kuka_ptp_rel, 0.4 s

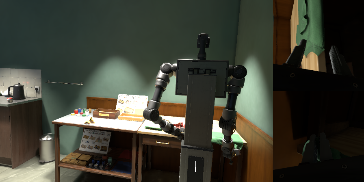R joints -11 -9 29 44 0 49 157, 321 -366 724, 86 -48 -19, 41 85 -34, 7. L joints -25 16 -37 91 1 7 -93, 274 52 825, 71 -60 -37, -28 24 -93, 49. Torso joints 935. Base. Camera -1485 81 1423, 96 26 -12, 27 -96 3

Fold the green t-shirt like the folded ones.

R: PTP_REL {A1 -0.35, A2 0.01, A3 0.04, A4 0.59, A5 -0.12, A6 -0.27, A7 0.08}
R: GRIP(2.1)
